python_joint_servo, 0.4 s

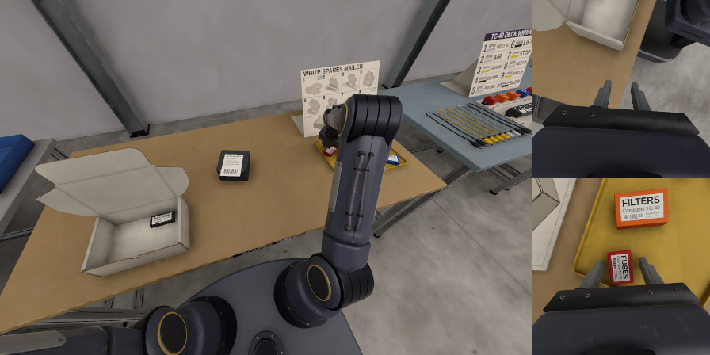R joints 2 37 -34 80 -16 41 45, 535 -505 24, 17 -33 -93, -89 -46 0, 65. L joints 12 4 -49 79 7 95 -137, 255 515 197, 8 -33 -94, -97 -24 0, 36. Torso joints 372. Base. Head -18 52. Camera 44 -23 598, 58 -19 -79, -31 -95 0
right.servo_j([0.028, 0.644, -0.594, 1.390, -0.275, 0.720, 0.787])
right.gripper.move(0.065)
left.servo_j([0.215, 0.064, -0.847, 1.387, 0.118, 1.659, -2.388])
left.gripper.move(0.036)
torso.move(0.372)
base.move(0.000, 0.000, 0.000)
head.move(-0.315, 0.907)

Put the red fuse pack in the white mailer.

right.servo_j([0.029, 0.647, -0.595, 1.392, -0.275, 0.715, 0.790])
right.gripper.move(0.062)
